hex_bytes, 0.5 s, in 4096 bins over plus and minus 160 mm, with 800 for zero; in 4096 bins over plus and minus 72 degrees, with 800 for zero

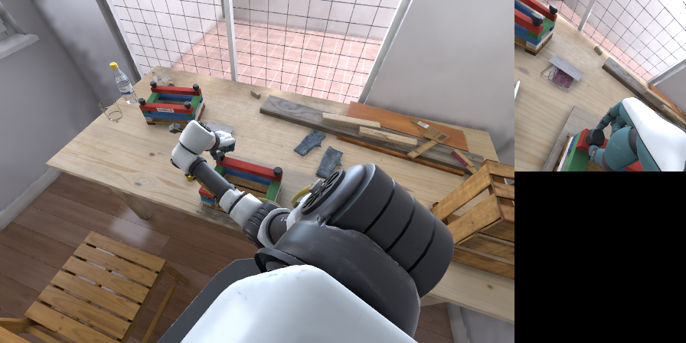R -134 635 537, -1 100 0, 43 1 90, 13, tips 14 28 124, 16 67 125, 7 45 63, -10 42 56, -22 42 51. Base. Head -51 54. Camera 793, 0 81 59, 100 0 0

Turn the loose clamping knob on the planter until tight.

80C7FD8017FC805D64FFF8047F18027FE81280D80080080080A8137FB800800800800800800800800
